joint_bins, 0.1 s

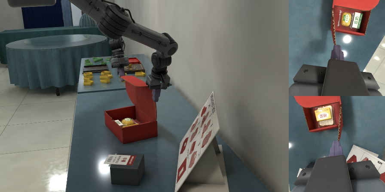R joints 46 24 -71 61 -61 -12 12, 480 -110 1010, -6 36 -93, 99 17 0, 0. L joints 68 54 -124 87 -24 6 42, 405 308 1009, 7 -36 -93, -98 -18 0, 0. Torso joints 757. Base. Camera 107 -1515 1479, 21 93 -30, 97 -24 -4

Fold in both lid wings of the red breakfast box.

125 129 128 136 129 124 132 0 126 128 129 134 129 121 129 0 128 128 128 128
